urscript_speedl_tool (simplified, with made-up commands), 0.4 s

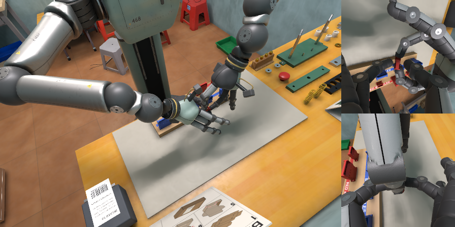R 65 513 378, 73 59 35, 42 2 -91, 17, tips 0 -20 128, 23 78 144, 0 15 130, -23 78 145. L 67 497 381, -46 85 -26, -75 -53 -40, 18, tips 0 19 145, 23 -98 133, 0 -17 147, -23 -102 129. Base. Camera 646, -10 80 59, 99 12 0

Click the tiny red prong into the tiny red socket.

right: speedl(in_tool([0.000, 0.000, 0.000, 0.00, 0.00, 0.00]), a=5)
right: rq_move(251)
right: set_thumb([0.000, 0.002, 0.002])
right: set_index([0.000, -0.003, 0.001])
right: set_middle([0.000, -0.002, -0.002])
right: set_ring([0.000, 0.000, 0.000])
left: speedl(in_tool([0.000, 0.000, 0.003, 0.00, 0.00, 0.00]), a=5)
left: rq_move(248)
left: set_thumb([0.000, -0.015, 0.000])
left: set_index([0.000, 0.000, 0.000])
left: set_middle([0.000, 0.015, 0.000])
left: set_ring([0.000, 0.000, 0.000])
set_base([0.000, 0.000, 0.000])
